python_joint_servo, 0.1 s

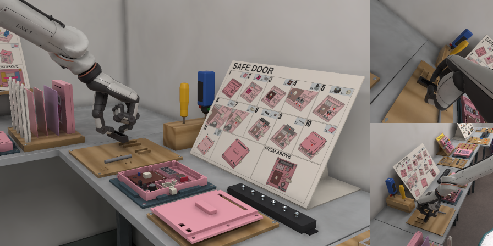R joints 29 12 102 -40 41 38, 591 -341 47, 0 1 -100, 53 -85 0, 3, tips 24 49 155, 26 84 157, 9 62 93, -14 58 83, -30 58 75. Torso joints 285. Base. Camera -509 -517 362, 97 -2 -25, -2 -100 1
arm.servo_j([0.501, 0.213, 1.789, -0.702, 0.722, 0.665])
arm.gripper.move(0.003)
arm.move_thumb(0.024, 0.049, 0.155)
arm.move_index(0.026, 0.084, 0.157)
arm.move_middle(0.009, 0.062, 0.093)
arm.move_ring(-0.014, 0.058, 0.083)
arm.move_little(-0.030, 0.058, 0.075)
torso.move(0.285)
base.move(0.000, 0.000, 0.000)

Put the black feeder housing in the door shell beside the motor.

arm.servo_j([0.576, 0.181, 1.811, -0.630, 0.697, 0.556])
arm.gripper.move(0.000)
arm.move_thumb(0.025, 0.053, 0.153)
arm.move_index(0.026, 0.080, 0.155)
arm.move_middle(0.009, 0.062, 0.090)
arm.move_ring(-0.015, 0.059, 0.080)
arm.move_little(-0.030, 0.059, 0.073)
